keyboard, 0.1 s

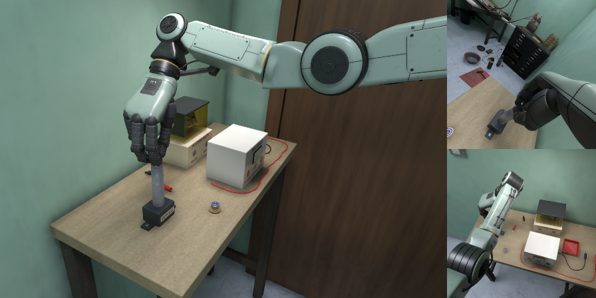R -124 314 579, 0 100 0, -37 0 -93, 13, tips 20 40 148, 30 73 149, 8 71 149, -14 52 67. Camera 484, 3 45 89, 100 -6 0

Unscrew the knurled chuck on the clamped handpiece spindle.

> e2 thumb 0 -1 0 index 0 1 0 middle 0 1 0
